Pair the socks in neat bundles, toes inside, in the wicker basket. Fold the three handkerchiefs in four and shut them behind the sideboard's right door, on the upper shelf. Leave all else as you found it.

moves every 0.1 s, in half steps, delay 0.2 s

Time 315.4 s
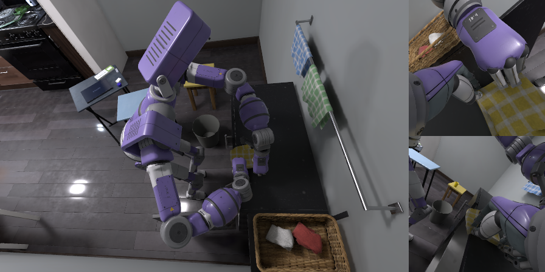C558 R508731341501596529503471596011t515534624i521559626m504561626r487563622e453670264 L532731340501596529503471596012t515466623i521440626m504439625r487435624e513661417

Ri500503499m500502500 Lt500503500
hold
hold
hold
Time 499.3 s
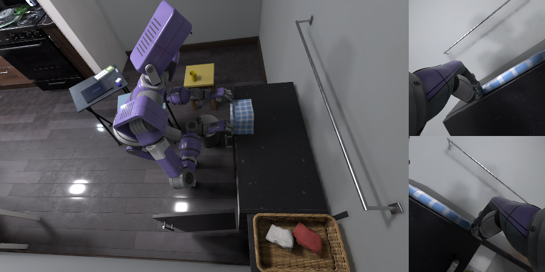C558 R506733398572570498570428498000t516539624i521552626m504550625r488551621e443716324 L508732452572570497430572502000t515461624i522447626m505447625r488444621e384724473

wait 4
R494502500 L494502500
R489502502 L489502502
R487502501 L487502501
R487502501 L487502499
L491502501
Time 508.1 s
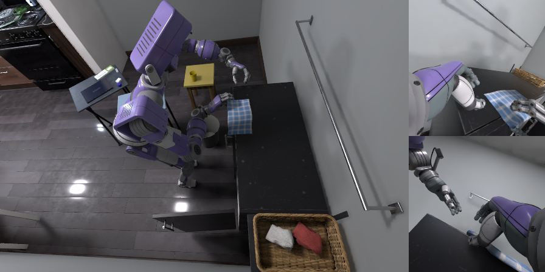C558 R507732454590534527533406509041t515519624i521575625m504575625r487575622e449725364 L526721480497552415405524518040t515481624i521426625m504425625r488425622e437678533

Rt500503500i500495500m500496500r500494499
Rt500503500i500495500m500496500r500494500
Rt499503500i500495500m500496500r500495500
Rt499503500i500495500m500496500r500495500
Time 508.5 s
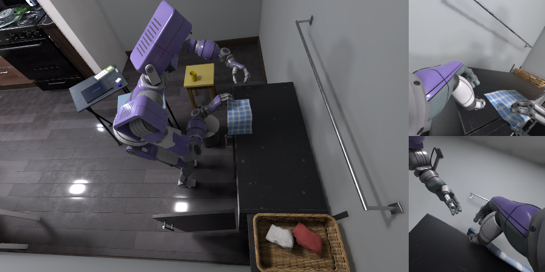C558 R507732454590534527533406509031t516523624i521568625m504570625r487568621e449725364 L526721480497552415405524518040t515481624i521426625m504425625r488425622e437678533

Rt500504500i500495500m500496500r500495500
Rt500504500i500495500m500496500r500495500
Rt500505500i500495500m500496500r500495500
Rt500505500i500494500m500496500r500495500
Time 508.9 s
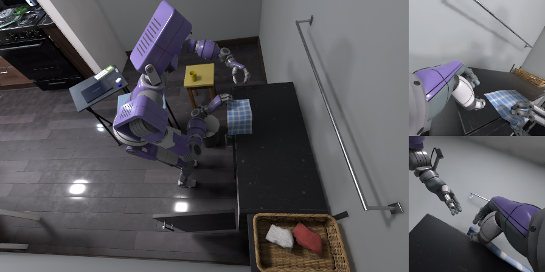C558 R507732454590534527533406509023t515526624i521562626m504565625r487561622e449726364 L526721480497552415405524518040t515481624i521426625m504425625r488425622e437678533

Rt500506500i500494500m500496500r500495500
Rt500507500i500494500m500496501r500495500
Rt500508499i500494499m500496500r500495500
Rt500509499i500494499m500495500r500495500
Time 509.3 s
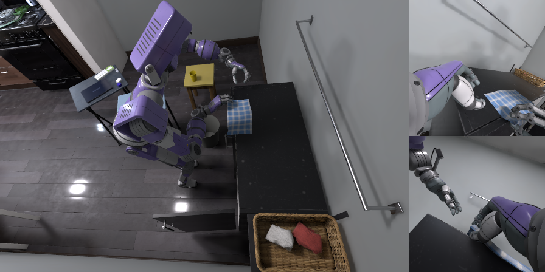C558 R507732454590534527533406510012t515529625i521554626m504559626r487554622e449726364 L526721480497552415405524518040t515481624i521426625m504425625r488425622e437678533

Rt500507499i500495499m500494499r500495500
Rt500505500i500496499m500495500r500495500
Rt500505500m500495500
Rt500506499m500495500
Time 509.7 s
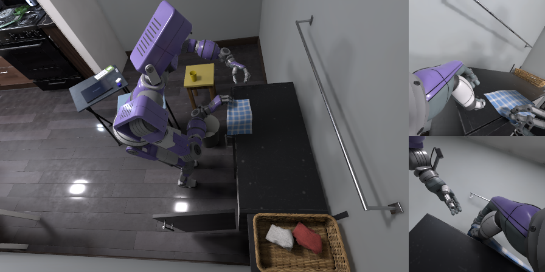C558 R507732454590534527533406509001t515536625i521550625m504553625r487549622e449725364 L526721480497552415405524518040t515481624i521426625m504425625r488425622e437678533

Rt500508499m500495500
Rt500507498i499498499m500499499
Rt501515495i499493497m501497498
Rt502523491i499487495m501494497
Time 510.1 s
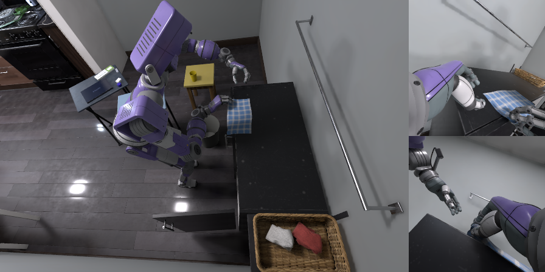C558 R507732454590534527533406509000t515538625i521551626m503550626r487547622e449725364 L526721480497552415405524518040t515481624i521426625m504425625r488425622e437678533

Rt503525490i499486495m501493497
R500502500
Rt503524490i496486494m501493496
R498502499
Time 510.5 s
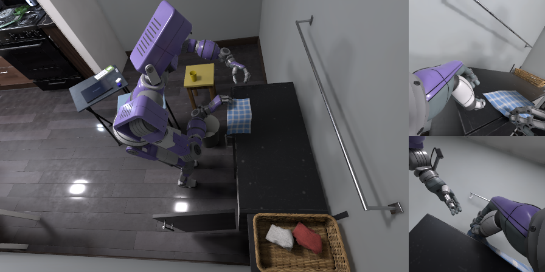C558 R507732454590534527533406509000t515540625i524549625m504550626r487547622e449725364 L526721480497552415405524518040t515481624i521426625m504425625r488425622e437678533

R498502499i495488495
R498504499m500492496
hold
R499502502
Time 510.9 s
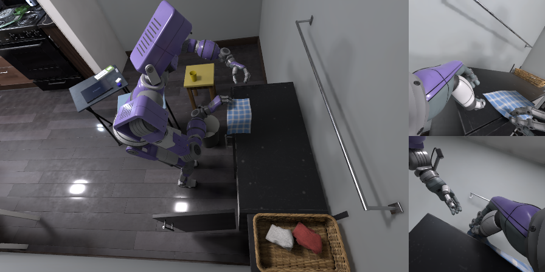C558 R507733454590534527533406509000t515541625i525548625m505550626r487547622e449726364 L526721480497552415405524518040t515481624i521426625m504425625r488425622e437678533

R497502501
R498504499e504498501
Re506496500
R500502500
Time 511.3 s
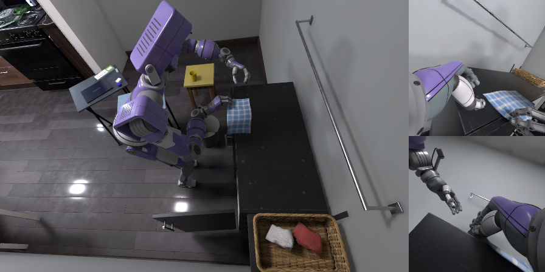C558 R506733454590534527533406509000t515541625i525548625m504550626r487547622e449726364 L526721480497552415405524518040t515481624i521426625m504425625r488425622e437678533

hold
R498502499
R498504499
hold
hold
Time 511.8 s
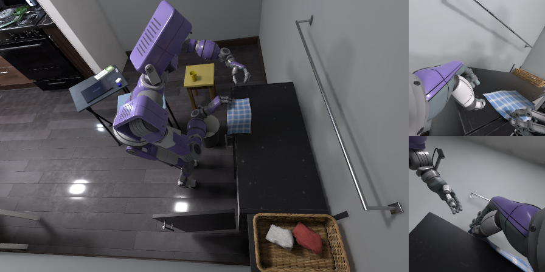C558 R506734454590534527533406509000t515541625i525548625m504550626r487547622e449725364 L526721480497552415405524518040t515481624i521426625m504425625r488425622e437678533

hold
R501496498506502502500
R501490496514502503500
R501482496523500502500
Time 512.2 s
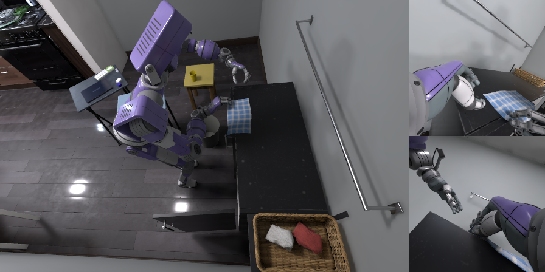C558 R506734454590534527533406508000t515541625i525548625m504550626r487547622e449725364 L526721480497552415405524518040t515481624i521426625m504425625r488425622e437678533

R504478495526500504500
R505478493528500505500
R503478493530500505500
R504478491529502507500
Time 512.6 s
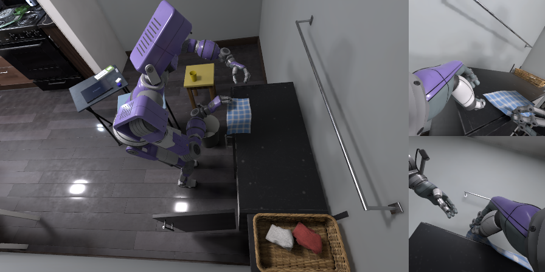C558 R507729453589532533536407491000t515541625i525548625m504550626r487547622e448726365 L526721480497552415405524518040t515481624i521426625m504425625r488425622e437678533

R505476491528502511500
R506476490527500513500
R506476490525498514500e501500492
R507476488524498516500e502500490
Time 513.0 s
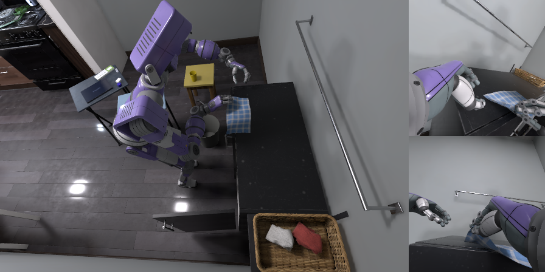C558 R508724451586531540545416469000t515541625i525549625m504550626r487547622e447727365 L526721480497552415405524518040t515481624i521426625m504425625r488425622e437678533

R508476486524500516500e498500493
R506478485524500516500
R506478485524500516500
R505482487521500512500
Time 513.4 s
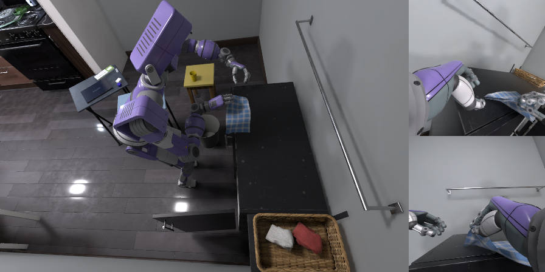C558 R509719448582534546554427457000t515541625i525549625m504550626r487547622e447727363 L526721480497552415405524518040t515481624i521426625m504425625r488425622e437678533

R505486491515500510500
R504492495
R501498498502500501500
hold
